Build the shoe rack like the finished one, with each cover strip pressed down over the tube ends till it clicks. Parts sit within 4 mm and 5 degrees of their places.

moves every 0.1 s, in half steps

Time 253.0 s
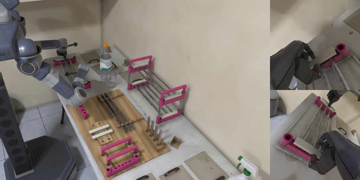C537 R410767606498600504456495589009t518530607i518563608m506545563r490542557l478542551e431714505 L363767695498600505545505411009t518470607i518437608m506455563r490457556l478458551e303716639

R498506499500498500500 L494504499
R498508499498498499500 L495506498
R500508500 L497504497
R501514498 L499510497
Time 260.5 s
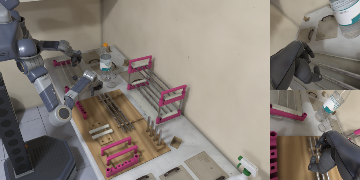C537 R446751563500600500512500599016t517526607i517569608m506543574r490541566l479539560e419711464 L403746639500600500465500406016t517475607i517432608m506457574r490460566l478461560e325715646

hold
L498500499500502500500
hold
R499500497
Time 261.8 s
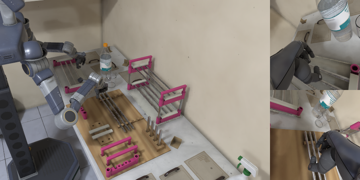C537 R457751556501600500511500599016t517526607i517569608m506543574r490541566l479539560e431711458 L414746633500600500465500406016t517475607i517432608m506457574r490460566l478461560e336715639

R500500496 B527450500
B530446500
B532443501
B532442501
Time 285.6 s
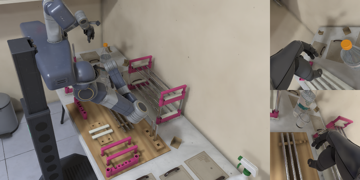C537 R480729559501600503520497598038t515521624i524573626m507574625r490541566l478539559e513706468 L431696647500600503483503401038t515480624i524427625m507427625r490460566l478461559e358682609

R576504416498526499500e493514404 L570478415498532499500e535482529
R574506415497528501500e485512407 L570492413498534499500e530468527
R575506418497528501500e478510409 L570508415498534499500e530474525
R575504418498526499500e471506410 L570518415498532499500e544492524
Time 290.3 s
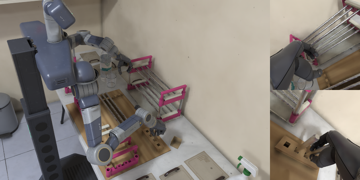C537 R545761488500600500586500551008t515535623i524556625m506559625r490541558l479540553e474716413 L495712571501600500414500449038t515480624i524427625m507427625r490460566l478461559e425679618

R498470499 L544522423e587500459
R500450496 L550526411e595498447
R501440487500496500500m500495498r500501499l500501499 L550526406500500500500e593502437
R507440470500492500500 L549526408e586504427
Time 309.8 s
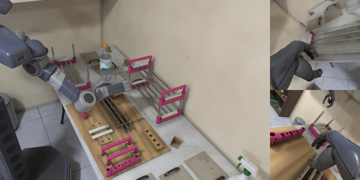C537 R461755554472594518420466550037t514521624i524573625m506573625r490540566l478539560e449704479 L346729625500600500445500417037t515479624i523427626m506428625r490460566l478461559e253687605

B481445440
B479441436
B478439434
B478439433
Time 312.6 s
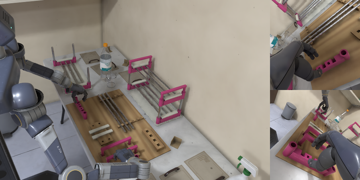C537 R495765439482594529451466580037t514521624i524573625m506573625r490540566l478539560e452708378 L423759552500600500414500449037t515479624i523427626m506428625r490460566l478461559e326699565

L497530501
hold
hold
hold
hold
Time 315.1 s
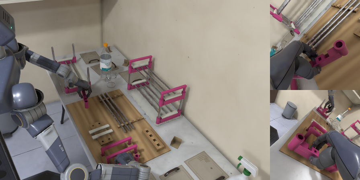C537 R495772439482594529451466580018t515529624i524562625m506562625r490540559l479540554e453709381 L430757560499600500406499465017t515471624i524440625m507439625r490459558l479459553e332687574

R496426505 L531420564500532500500r500499498l500499498
R492412509499500497500t502519494r499501498l500501498 L520422565499530497500e525374524
R488412517499502497500 L506424566499530497500e498418506
R483416523499502497500 L492426569501530498500t503480494r499498499
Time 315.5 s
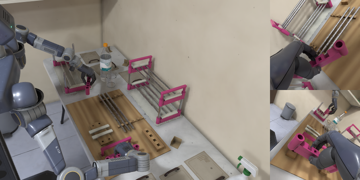C537 R494753441484595528451467581018t515529624i524562625m506562625r490542556l478541551e451705375 L435738577499600500400499491017t515471624i524440625m507439625r490458556l478458551e336661580

R477426538496504494500r500502499 L480428567500532500500
R468442560494506489500e494498484 L469424567498534499500
R459456576492508483500e498500490 L459434561498536499500
R454462582488510482500e503500499 L454454552498536499500
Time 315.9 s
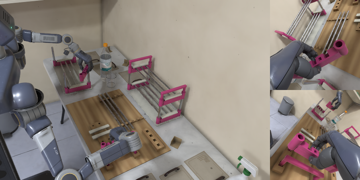C537 R487741455494597523452477585018t515529624i524562625m506562625r490543556l478541551e450704372 L428724591500600500401500516017t515471624i524439625m507439625r490457555l478458551e329661578

R452462586489512480500e514494508 L462476538500532500500
R451464588489512480500e528488516 L479492519500526500500
R451464588491510485500e543482527 L491498507500524500500
R454464587494506489500 L497500501502530501500
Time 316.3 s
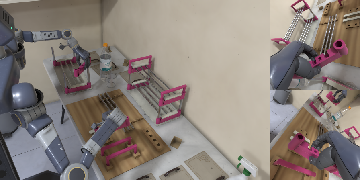C537 R478735472507599515456490589018t515529624i524562625m506562625r490543556l478541551e455702375 L424722595500600500406500533017t515471624i524439625m507439625r490457555l478458551e329665578

R455464585496504494500 L499502497502536501500
R455462585499502497500 L499502497500538500500
R455464583e549478567 L499502497500538500500
R457466579e546476570 L499502497500538500500
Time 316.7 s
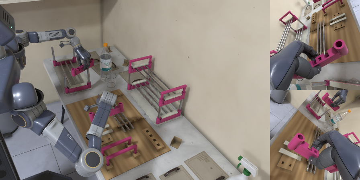C537 R468726493510599512458493590018t515529624i524562625m506562625r490543556l478541551e467697388 L424723595500600500421500561017t515471624i524439625m507439625r490457555l478458551e336668580

R464470569e537480566 L499502497500538500500
R471476553e527484553 L499502497500538500500
R482484531 L499500497502538501500
R492492509 L500500496502538501500
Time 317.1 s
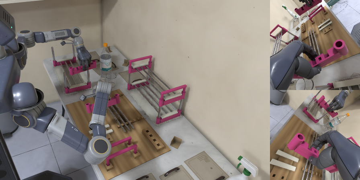C537 R463722504510599512458493590018t515529624i524562625m506562625r490543556l478541551e473693400 L424724595500600500442500581017t515471624i524439625m507439625r490457555l478458551e344669582

L500500496500534500500e541496505
R500498496 L498500495500526500500
L499498497500516500500
hold
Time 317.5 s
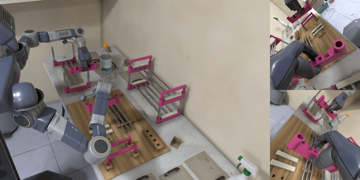C537 R463722503510599513458493590018t515529624i524562625m506562625r490543556l478541551e473693400 L424724595500600500456500590017t515471624i524439625m507439625r490457555l478458551e350668582

hold
hold
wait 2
R500500496 L498496495
hold
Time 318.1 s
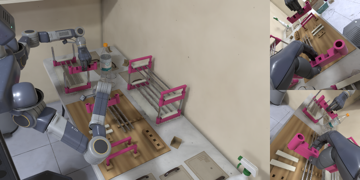C537 R463722503510599513458493590018t515529624i524562625m506562625r490543556l478541551e473693400 L424724595500600500456500590017t515471624i524439625m507439625r490457555l478458551e350668582

hold
Rt501518494m500492496
hold
hold
B500504500
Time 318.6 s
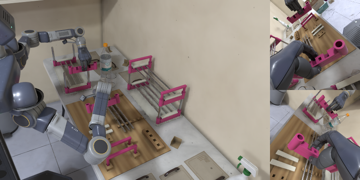C537 R463722503510599513458493590018t515529624i524562625m506562625r490543556l478541551e473693400 L424724595500600500456500590017t515471624i524439625m507439625r490457555l478458551e350668582

B500511500
B500519500
B500526501
B500534501
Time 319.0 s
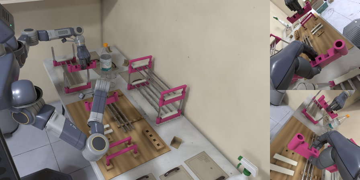C537 R460722509510599513458492590018t515529624i524562625m506562625r490543556l478541551e470693406 L421724601500600500456500590017t515471624i524439625m507439625r490457555l478458551e347668589

B499540501
B499546500
B500551500
B500555501
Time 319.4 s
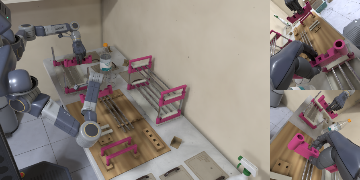C537 R451722524510599513457492590018t515529624i524562625m506562625r490543556l478541551e460693423 L412724616500600500456500590017t515471624i524439625m507439625r490457555l478458551e336668606

R498498499 B499559501
B499562501
B500564501
B500565501
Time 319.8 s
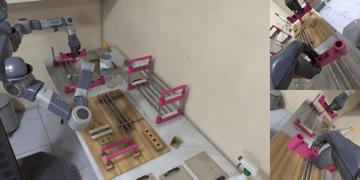C537 R437722547510599513457493590018t515529624i524562625m506562625r490543556l478541551e446693447 L398724639500600500455500590017t515471624i524439625m507439625r490457555l478458551e323668629

B499565501
B499564501
B500562501
B500559501
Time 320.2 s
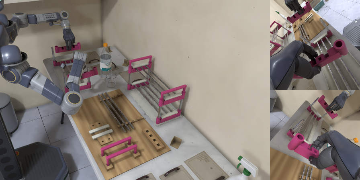C537 R421722575510599513457493590018t515529624i524562625m506562625r490543556l478541551e432693471 L381724666500600499455500589017t515471624i524439625m507439625r490457555l478458551e308668653

B499555501
B499551501
B500546500
B500540500
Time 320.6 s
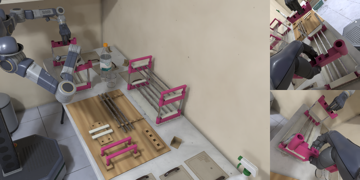C537 R409722594510599513457493590018t515529624i524562625m506562625r490543556l478541551e421693491 L369724686500600499455500589017t515471624i524439625m507439625r490457555l478458551e296668672

L500496496502500501500t504480494m499508497 B500534501
B500527501
R500498496 B500519500
B500511500
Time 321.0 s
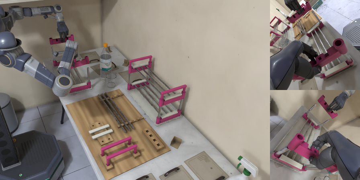C537 R403722605510599513457493590018t515529624i524562625m506562625r490543556l478541551e415693501 L363724697500600500455500589017t516471624i524439625m506439625r490457555l478458551e290668683

hold
hold
hold
L499498497
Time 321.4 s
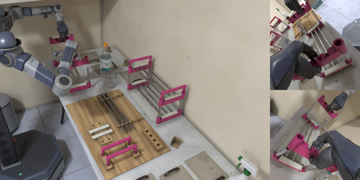C537 R403722606510599513457493590018t515529624i524562625m506562625r490543556l478541551e414693502 L363724697500600500455500589017t516471624i524439625m506439625r490457555l478458551e289668684

hold
hold
Lt502480494
hold
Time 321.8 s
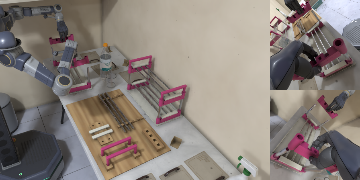C537 R403722606510599513457493590018t515529624i524562625m506562625r490543556l478541551e414693503 L363724697500600500455500589017t516471624i524439625m506439625r490457555l478458551e289668684

hold
R503500488 L503496488
R506500483 L506498483
R504500486 L504498486501500498500
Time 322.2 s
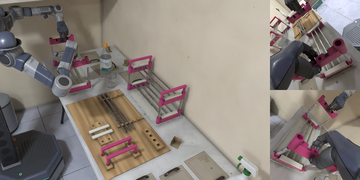C537 R403723604510599513456493590018t515529624i524562625m506562625r490543556l478541551e414694501 L364724696499600500455500589017t516471624i524439625m506439625r490457555l478458551e289668684

R501498492
Lt501480494
hold
hold
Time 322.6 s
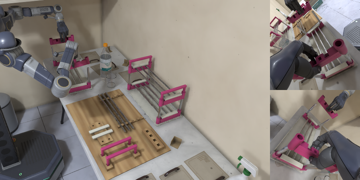C537 R404723604510599513457493590018t515529624i524562625m506562625r490543556l478541551e414694500 L364724695500600500455500589017t515471624i523439625m506439625r490457555l478458551e289669684

hold
R501498498506500505500 L498498495500502500500
R502498496510498513500 L497500497
R502498495513496519500 L497500497500502500500
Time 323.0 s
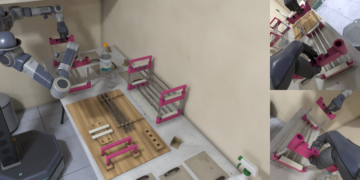C537 R404723604506598517456487589018t515529624i524562625m506562625r490543556l478541551e412696499 L364724695500600500456500590017t515471624i523439625m506439625r490457555l478458551e289669684

R502498495516496523500
R502498495515496520500
R502500495510496513500
R502498496506498507500
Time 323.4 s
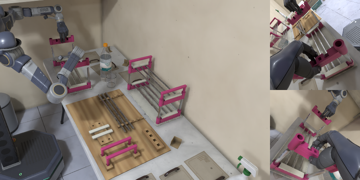C537 R404723604491596526456473586018t515529624i524562625m506562625r490543556l478541551e407703497 L364724695500600500456500590017t515471624i523439625m506439625r490457555l478458551e289669684

hold
hold
hold
R496520498499500497500 L499518497502498501500
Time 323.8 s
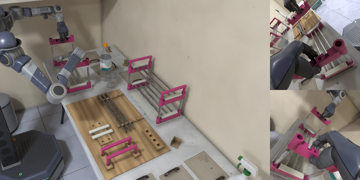C537 R404722604490596527457471585018t515529624i524562625m506562625r490543556l478541551e407703497 L363724695500600500456500590017t515471624i523439625m506439625r490457555l478458551e289669684

R496540498e491512500 L499536497
R496540498e490512498 L497538497500498500500
R499528497 L497526497
R499512497 L499512497
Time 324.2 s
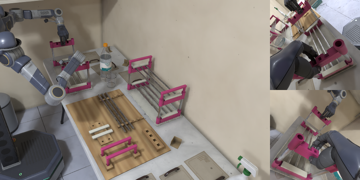C537 R404730604491596527457472586018t515529624i524562625m506562625r490543556l478541551e404706497 L363732695500600500455500589017t515471624i523439625m506439625r490457555l478458551e289673683

R497502497 L499502497
hold
hold
R499508497 L499506497
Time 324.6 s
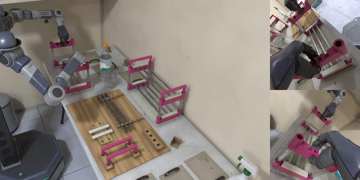C537 R404731604491596527457472586018t515529624i524562625m506562625r490543556l478541551e404706496 L363732695500600500455500589017t515471624i523439625m506439625r490457555l478458551e289673683

R499516497 L499516497
R501518498 L499518497
R501514498 L499512497
R499508497 L499506497
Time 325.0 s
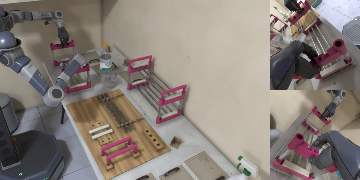C537 R404735604491596527456472586018t515529624i524562625m506562625r490543556l478541551e403708497 L363736695500600500455500589017t515471624i523439625m506439625r490457555l478458551e289675683

hold
hold
L498500499
Rt500514496i499493498m500494498 Lt501485496i499508498m500506498e504492502
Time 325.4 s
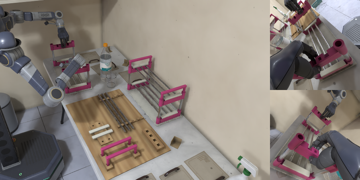C537 R404735604491596527456472586018t515529624i524562625m506562625r490543556l478541551e403708497 L363736695500600500455500589017t515471624i523439625m506439625r490457555l478458551e290675683

Rt500505499i500498499m500498499 Lt500495499i500503499m500502499
R499498497t500499500i500501500m500501500 Lt500501500i500499500m500499500
Rt500498500i500502500m500502500 L499498497t500502500i500498500m500498500
R498496499t500497500i500503500m500503500 Lt500503500i500497500m500497500
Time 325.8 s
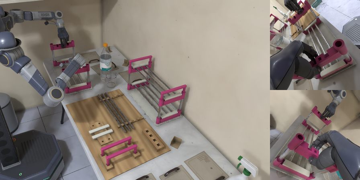C537 R404735604491596527456472586021t515528624i524563625m506564625r490543556l478541551e403708497 L363736695500600501455499589020t515472625i524438626m506438625r490457555l478458551e290674683

L499496497t500504500i500496500m500496500
R499492497i500502500 L499492497t500507500i500490500m500491500r500502504l500502504
R499472497i500503500m500502500r500498504l500500503 L499472497t500505500m500492500l500501503
R502450496l500499503 L499452497r500502507l501502506
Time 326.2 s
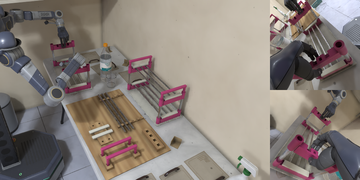C537 R404733604491596526456472586026t515525624i524566625m506566625r490543556l478541551e403707497 L363735695500600500455500589032t515478625i524431626m506431625r490458558l478459553e289673683

R507442494498504499500r500498507l501498506 L499446497r500500504l501500503
R515450487496510498500r500500504l500499504e523466493 L499452497r500500503l500500503
R531472479495518498500m500501500r500500504l500500503 L499470497r500500502l500500502
R546492470492526499500r500500502l500500502 Lr500500502
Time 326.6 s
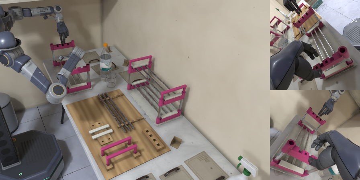C537 R407723602493597525461474588028t515525624i524568625m506568625r490541562l478540557e407701495 L363725695500600501455499589038t515480625i524427626m506427625r490459563l478460557e288669684

R558510464488530497500r500500502 Lr500500502
R563520462488534497500r500500502 Lr500500502l501500501
R565530461487534499500l501500501
R566536460487534499500r500499501e492494479 Lr500501501
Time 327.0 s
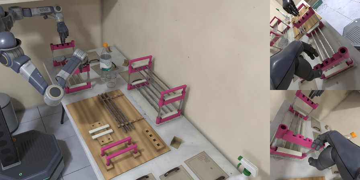C537 R422726594500599516485484598028t515525624i524568625m506568625r490541565l478539559e405700489 L363724695500600500455500589038t515480625i524427626m506427625r490459565l479460559e289669684

R565538461487536499500r500499501e496492480
R565538461487536501500 Ll500501501
R565540461487534501500
R565540461487534501500
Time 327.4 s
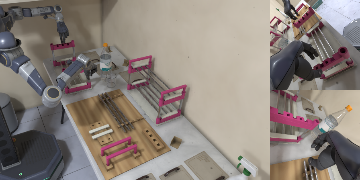C537 R437735585503600506512494599028t515525624i524568625m506568625r490540566l479539559e404699486 L363724695500600500455500589038t515480625i524427626m506427625r490460566l479461560e289669684

R565540461488534503500
R565538461488536503500
R565538461488536503500e509492509
R567540462489534504500e513488510
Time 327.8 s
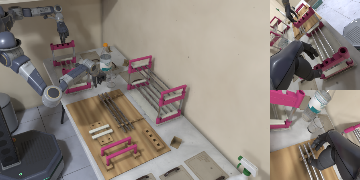C537 R451744576500600496538504593028t515525624i524568625m506568625r490540566l479540559e405699486 L363724695500600500455500589038t515480625i524427626m506427625r490460566l478461560e288669684

R567538462489534504500
R568538460489534506500
R568538460490534507500
R568540460490536507500
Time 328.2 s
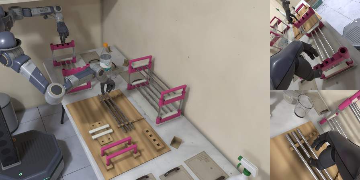C537 R466753568493599489560513579028t515525624i524568625m506568625r490540566l479540559e408698490 L364724695500600501455499589038t515480625i524427626m506427625r490460566l478461560e288669684

R567540462490536509500
R567538462491534509500
R565538461494534508500
R563540462494532508500
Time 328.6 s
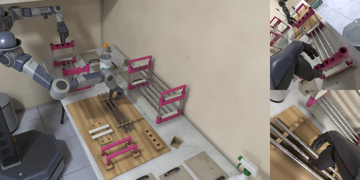C537 R481762559482597486577523560028t515525624i524568625m506568625r490540566l479540559e412696499 L364724695500600501455499589038t515480625i524427626m506427625r490460566l478461560e288669684

R545542472495524506500
R525540483497514503500
R510524491
hold
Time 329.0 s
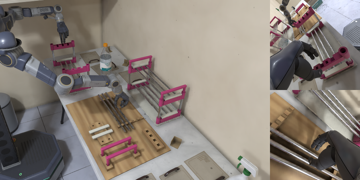C537 R488770555476596486583528549028t515525624i524568625m506568625r490540566l479540559e414696508 L364724695500600500455499589038t515480625i524427626m506427625r490460566l478461560e288669684

hold
hold
hold
hold
R497498501
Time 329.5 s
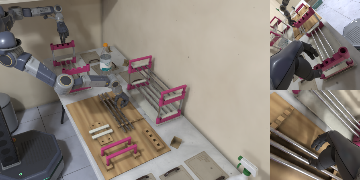C537 R488770555477596486583527549028t515525624i524568625m506568625r490540566l479540559e414696508 L364724695500600500455499589038t515480625i524427626m506427625r490460566l478461560e288669684

L498498499
hold
hold
hold
R497516497t500504500i500496500m500496500 L484484491
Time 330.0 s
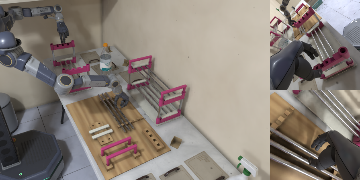C537 R488770556477596486583527549028t515525624i524568625m506568625r490540566l479540559e414696508 L363724695500600500455500589038t515480625i524427626m506427625r490460566l478461560e288669684

R497532497500502500500e501504518 L469472482e469482497
R495532496i500496500m500496500 L448474470e444482493
R497522497t500503500i500496500m500496500 L431484458e428492485
R496510498t500503500i500496500m500496500 L422494454
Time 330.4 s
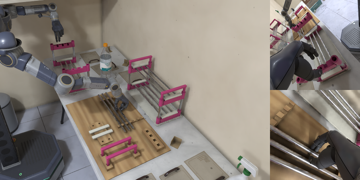C537 R488777555476596486583528548019t515529624i524563625m506564625r490540566l479540559e414697511 L353720689500600501455499589038t515480625i524427626m506427625r490460566l478461560e276666682

Rt500503500i500495500m500496500 L424504455
Rt500503500i500495500m500496500 L439512464
Rt500503500i500495500m500496500 L460516476499500502500e464508482
R500500500t500503500i499500500m500501500 L480512487e487496494
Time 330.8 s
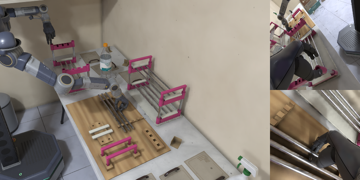C537 R488777555477596486583527549011t515533624i524559626m506560625r490540566l479540559e414697512 L340722682500600501455499589038t515480625i524427626m506427625r490460566l478461560e262669676

Rt500503501m500501500 Le496500498
Rt500502499i499497499m500498499
Rt500506498i499494499m500495499r500500497l500500498
Rt500507497i499493498m500495498
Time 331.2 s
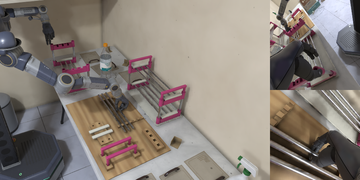C537 R488777555476596486583527549010t515533624i523558626m506559625r490540566l479540559e414697512 L340723681499600501455499589038t515480625i524427626m506427625r490460566l478461560e262669676

Rt501508498r500500497l501500497
Rm500496499r500500497
Ri500495499r500500497l501501498
Rr500500497l500500498
